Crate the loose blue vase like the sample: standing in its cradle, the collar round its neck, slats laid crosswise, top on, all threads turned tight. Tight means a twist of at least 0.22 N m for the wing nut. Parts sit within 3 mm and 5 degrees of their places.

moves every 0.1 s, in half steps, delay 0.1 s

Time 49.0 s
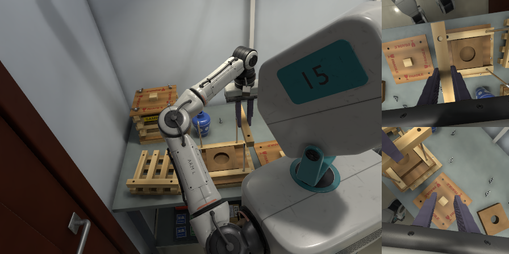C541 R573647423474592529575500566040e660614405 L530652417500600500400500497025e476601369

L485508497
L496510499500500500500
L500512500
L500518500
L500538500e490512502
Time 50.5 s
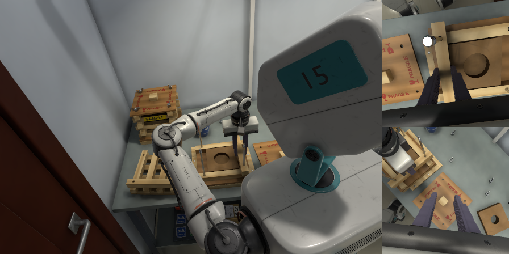C541 R573647423475592529575500566040e660614405 L527692417500600500400500498025e466619373

L500506498
hold
hold
hold
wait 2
L492468500500496500506
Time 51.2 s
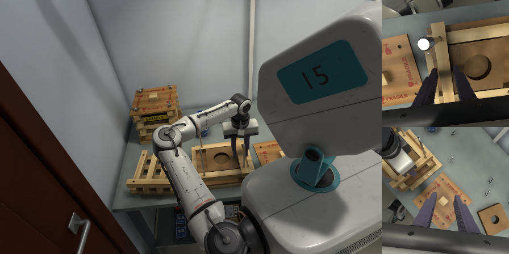C541 R573647423475592529575500566040e660614405 L527693417500600500400500498036e466621373

L479438496500490500500e486464482
L461420490500482500500e474454471
L446414485500476500500e464456462
L440412484500474500500e463460459
L440412484500472500500e469460459
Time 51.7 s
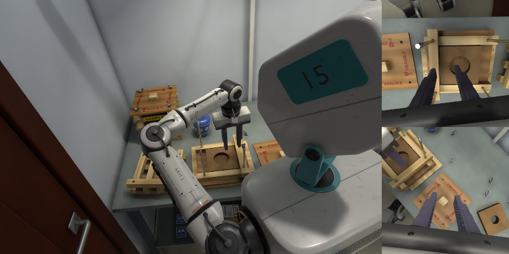C541 R573647423474592529575500566040e660614405 L517675414500600501402500482042e460612367

L440412484498472500500
L436414485498472500500
L429428482500468500500
L422446479500464500500e466480454
L418470480498462500500e466488454
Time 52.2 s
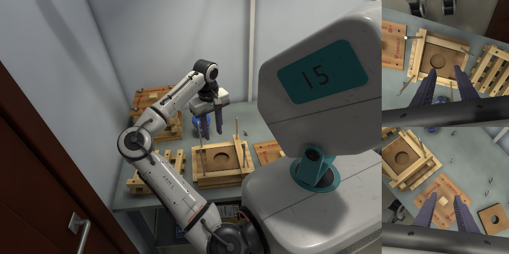C541 R573647423474592529575500566040e660614405 L499652409501600501411501455042e451603355

L416492480498462500500e462500455
L416514480498462502500
L416532478498464502500
L418550478500464500500
L420564480500464500500e457534452
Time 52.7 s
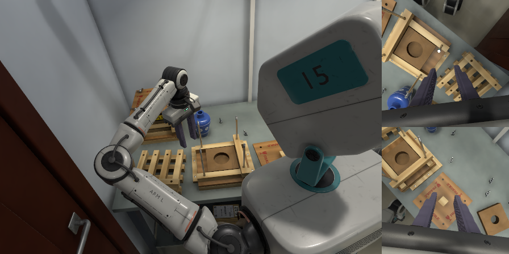C541 R573647423474592529575500566040e660614405 L475654404500600500433500426042e440605342

L420570480498464502500e464530452
L420570480500464502500
L420570480500464500500
L420572480500464500500
L422570479500464500500
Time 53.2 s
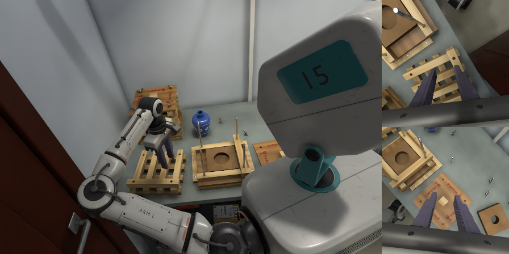C541 R573647423474592529575500566040e660614405 L453674398501600500463500407042e429615328

L425568481500466500500
L436556485500472502500
L454540487498478502500e494510481
L476520495
L494506499
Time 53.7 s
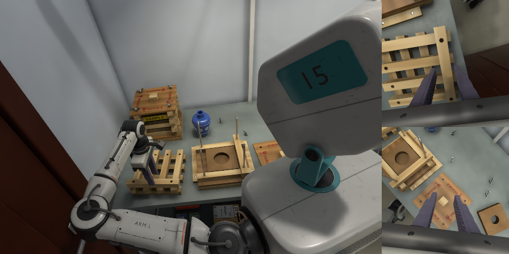C541 R573647423475592529575500566040e660614405 L436689394500600500489500401042e425623319

L500502500500500500500
hold
L500502500
L500514498
L500528498
L500530498
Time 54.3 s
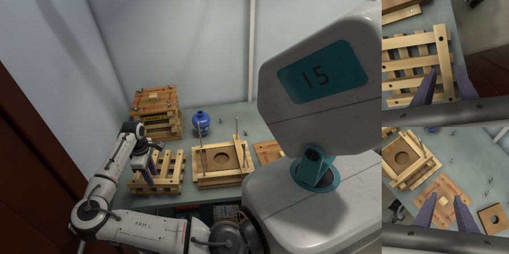C541 R573647423474592529575500566040e660614405 L436691393500600500489500401042e425624319

L500522498
L500512500
hold
hold
L500500500500500500460
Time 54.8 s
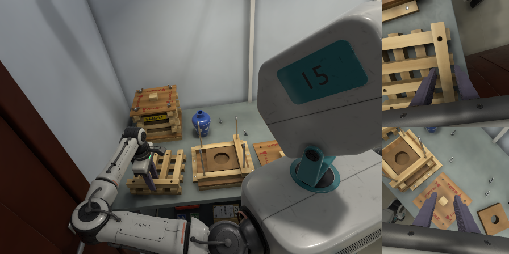C541 R573647423475592529575500566040e660614405 L436696393500600500489500401042e424626319

L500500500500500500460
L500500500500500500460
hold
L500500500500500500460
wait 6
L502468502
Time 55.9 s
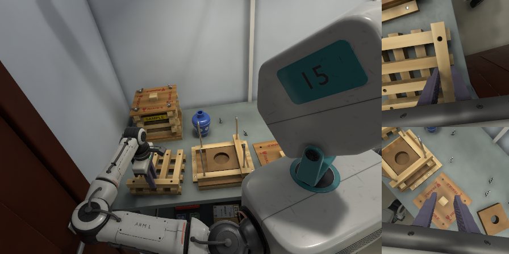C541 R573647423475592529575500566040e660614405 L436696393500600500489500401025e424626319

L507436503500504500500
L522418510500516500500
L538412517500528500500e513462524
L547408519500534500500e518456529
L549408519500534500500e521458532
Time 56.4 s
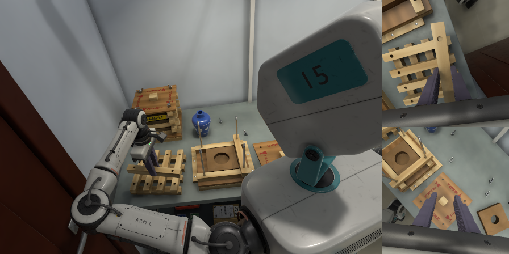C541 R573647423475592529575500566040e660614405 L441679395500600500477500403025e426620322

L549408519500534500500e524460536
L547408519500534500500e526458538
L547414519500534500500e530460537
L549422521500536500500e532462538
L551444520500536500500e532466534
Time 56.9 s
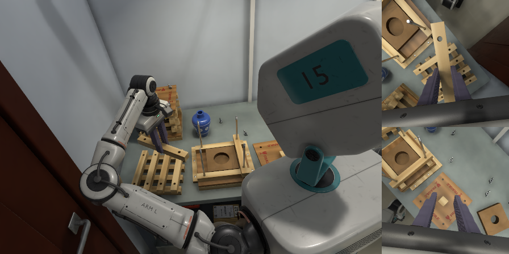C541 R573648423475592529575500566040e660614405 L455652401500600500444500417025e433608331

L551466520500536500500e532464526
L549484521500536500500e527474523
L549496521500534500500e522488526
L549502521500534498500e520496529
L549500521500536498500
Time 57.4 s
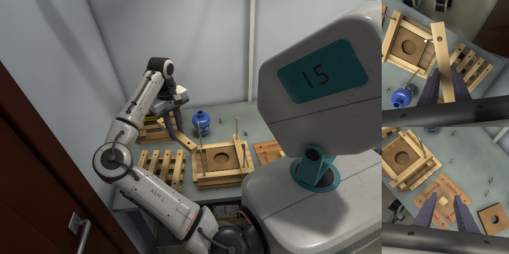C541 R573647423475592529575500566040e660614405 L469645407500600499419499442025e441601340

L551498520502536500500
L551500520502536500500
L549500521500536500500
L549500521500536500500
L551504520502536498500e528496527
